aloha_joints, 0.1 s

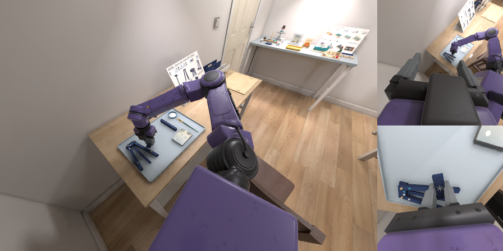R joints 112 61 52 108 70 83 92, 476 -304 66, -1 -1 -100, -96 -29 1, 23. L joints 165 -10 -23 15 120 -139 14, 401 41 789, 44 -61 -65, -89 -39 -23, 94. Torso joints 736. Base. Head -60 48. Camera 91 -68 649, 33 -57 -75, -86 -50 0
[2.877, -0.179, -0.402, 0.255, 2.097, -2.424, 0.244, 1.00, 1.948, 1.073, 0.905, 1.881, 1.228, 1.441, 1.602, 0.24, 0.736, 0.000, 0.000, 0.000, -1.044, 0.843]

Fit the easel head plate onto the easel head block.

[2.871, -0.176, -0.400, 0.246, 2.098, -2.426, 0.249, 1.00, 1.825, 0.830, 1.005, 1.577, 1.343, 1.415, 1.830, 0.00, 0.736, 0.000, 0.000, 0.000, -1.044, 0.843]
